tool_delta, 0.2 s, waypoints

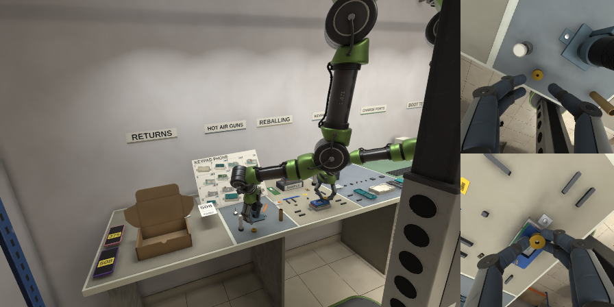R 480 578 1020, 0 100 0, 88 0 -48, 16, tips 0 -19 145, 12 14 146, -12 14 146. L 68 554 833, 0 100 0, 71 0 70, 34, tips 0 26 146, 12 -25 147, -12 -25 147. Base. Camera 1411, -2 28 96, 100 7 0

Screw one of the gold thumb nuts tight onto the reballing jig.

R501500501500500504486t500511496i500495498m500493498 L500500500500500500499t500500500i500500500m500500500 B500500500
